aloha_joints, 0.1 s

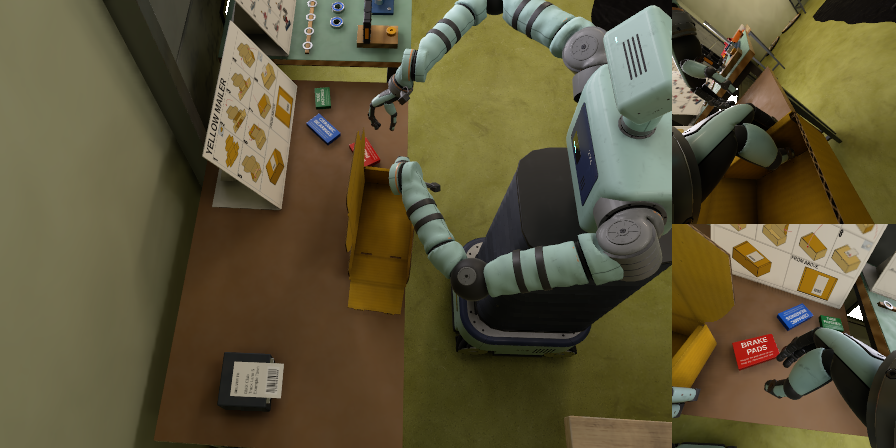R joints 59 68 -58 106 84 -74 106, 522 -225 910, -13 42 -90, 89 -34 -29, 30, tips 12 18 105, 18 61 106, 4 61 105. L joints 68 21 -64 79 93 -64 -5, 471 -91 850, 1 0 -100, -8 100 0, 4, tips 9 -33 102, 16 -48 104, 4 -51 104. Torso joints 253. Base. Camera 564 669 2183, 6 -42 -90, -100 -4 -4
[1.182, 0.362, -1.117, 1.377, 1.627, -1.112, -0.095, 0.05, 0.009, -0.033, 0.102, 0.016, -0.048, 0.104, 0.004, -0.051, 0.104, 1.028, 1.184, -1.010, 1.857, 1.464, -1.287, 1.845, 0.38, 0.012, 0.018, 0.105, 0.018, 0.061, 0.106, 0.004, 0.061, 0.105, 0.253, 0.000, 0.000, 0.000]

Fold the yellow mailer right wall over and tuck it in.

[1.172, 0.389, -1.114, 1.401, 1.635, -1.117, -0.100, 0.00, 0.012, -0.056, 0.090, 0.017, -0.036, 0.099, 0.004, -0.042, 0.101, 1.030, 1.183, -1.010, 1.858, 1.464, -1.289, 1.847, 0.38, 0.012, 0.018, 0.105, 0.018, 0.061, 0.106, 0.004, 0.061, 0.105, 0.252, 0.000, -0.010, 0.000]
